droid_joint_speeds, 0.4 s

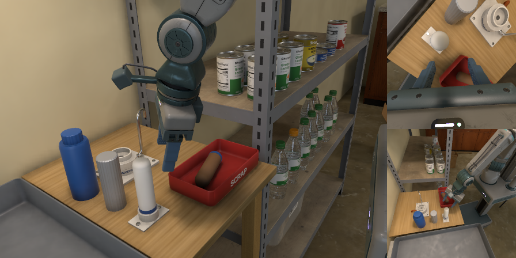R joints -52 28 -33 122 14 18 -30, 509 154 132, 31 -7 -95, 62 -74 26, 61. Torso joints 578. Base. Camera 207 571 418, 45 -78 -43, -88 -48 -6

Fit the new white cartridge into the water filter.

[0.56, -0.20, 0.59, 0.04, 0.66, -0.19, 0.02, 0.44, 0.000, 0.000, 0.000, 0.000]
